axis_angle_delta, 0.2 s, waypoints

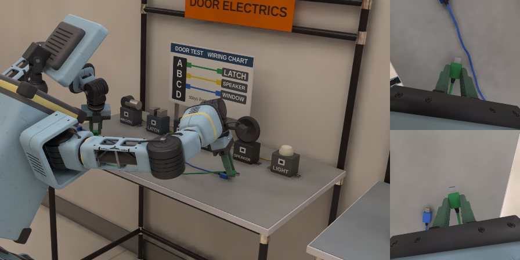R 518 -535 75, 16 -31 -94, -89 -46 0, 21. L 453 114 46, 19 30 -94, 86 -51 1, 21. Base. Camera -669 -1451 722, 70 64 -33, 68 -73 5

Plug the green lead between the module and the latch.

right position: 1.6 4.2 0.2; rotation: 0.00 0.00 1.00 7.5; gripper: 0.0
left position: 2.7 -0.2 2.4; rotation: 0.00 0.00 -1.00 7.0; gripper: 0.0
